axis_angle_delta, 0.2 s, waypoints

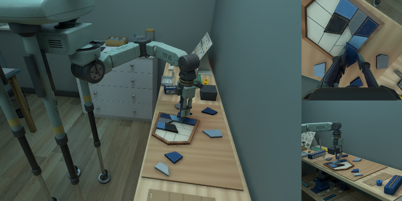R 660 66 72, 0 1 -100, -50 87 0, 30. Base. Camera 655 -728 608, -17 83 -53, 98 20 0

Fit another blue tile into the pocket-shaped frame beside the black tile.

position: -1.5 -2.5 -0.5; rotation: -0.01 0.00 -1.00 21.6; gripper: 2.4
base: 0.0 0.0 0.0
